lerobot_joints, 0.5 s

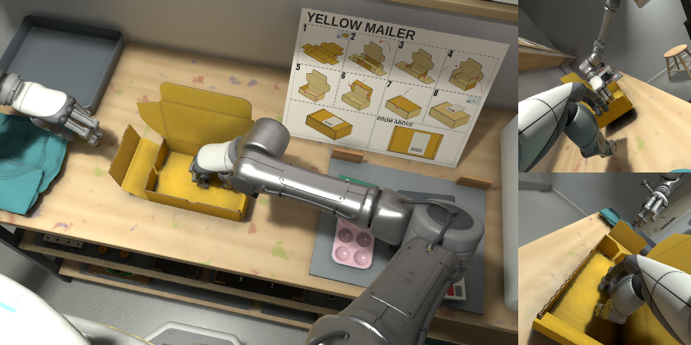R joints 49 41 -75 110 65 -45 -13, 512 -22 19, 1 0 -100, 4 100 0, 26, tips 15 29 134, 26 71 135, 7 72 135, -11 43 71. L joints 20 56 -20 104 113 -72 -67, 516 263 113, -1 -37 -93, 3 93 -37, 58, tips 13 -14 134, 26 -88 136, 7 -88 135, -11 -44 71. Torso joints 804. Base. Camera 101 -188 969, 43 7 -90, 20 -98 2
{"right_j1.pos": 49.0, "right_j2.pos": 41.4, "right_j3.pos": -75.0, "right_j4.pos": 110.3, "right_j5.pos": 64.5, "right_j6.pos": -45.2, "right_j7.pos": -13.2, "right_grip.pos": 25, "right_thumb_x.pos": 15.0, "right_thumb_y.pos": 29.1, "right_thumb_z.pos": 134.1, "right_index_x.pos": 26.0, "right_index_y.pos": 71.2, "right_index_z.pos": 135.2, "right_middle_x.pos": 6.9, "right_middle_y.pos": 72.2, "right_middle_z.pos": 134.9, "right_ring_x.pos": -10.9, "right_ring_y.pos": 43.4, "right_ring_z.pos": 71.5, "left_j1.pos": 19.8, "left_j2.pos": 56.4, "left_j3.pos": -20.1, "left_j4.pos": 104.3, "left_j5.pos": 113.3, "left_j6.pos": -71.8, "left_j7.pos": -67.5, "left_grip.pos": 56, "left_thumb_x.pos": 12.6, "left_thumb_y.pos": -14.2, "left_thumb_z.pos": 133.6, "left_index_x.pos": 25.9, "left_index_y.pos": -88.0, "left_index_z.pos": 135.6, "left_middle_x.pos": 7.0, "left_middle_y.pos": -88.2, "left_middle_z.pos": 135.1, "left_ring_x.pos": -10.8, "left_ring_y.pos": -43.7, "left_ring_z.pos": 71.3, "t1.pos": 804.5, "forward.pos": 0.0, "left.pos": 0.0, "turn_left.pos": 0.0}

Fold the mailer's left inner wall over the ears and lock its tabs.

{"right_j1.pos": 48.1, "right_j2.pos": 41.2, "right_j3.pos": -75.3, "right_j4.pos": 109.5, "right_j5.pos": 64.3, "right_j6.pos": -44.4, "right_j7.pos": -13.6, "right_grip.pos": 27, "right_thumb_x.pos": 15.1, "right_thumb_y.pos": 29.3, "right_thumb_z.pos": 134.9, "right_index_x.pos": 25.5, "right_index_y.pos": 74.9, "right_index_z.pos": 136.2, "right_middle_x.pos": 6.9, "right_middle_y.pos": 71.6, "right_middle_z.pos": 135.3, "right_ring_x.pos": -10.9, "right_ring_y.pos": 43.6, "right_ring_z.pos": 71.8, "left_j1.pos": 18.4, "left_j2.pos": 51.6, "left_j3.pos": -21.5, "left_j4.pos": 101.1, "left_j5.pos": 112.3, "left_j6.pos": -70.3, "left_j7.pos": -71.0, "left_grip.pos": 46, "left_thumb_x.pos": 13.6, "left_thumb_y.pos": -19.2, "left_thumb_z.pos": 133.6, "left_index_x.pos": 25.9, "left_index_y.pos": -83.0, "left_index_z.pos": 135.6, "left_middle_x.pos": 7.0, "left_middle_y.pos": -83.2, "left_middle_z.pos": 135.1, "left_ring_x.pos": -10.8, "left_ring_y.pos": -43.8, "left_ring_z.pos": 71.3, "t1.pos": 803.6, "forward.pos": -0.1, "left.pos": 0.1, "turn_left.pos": 0.0}
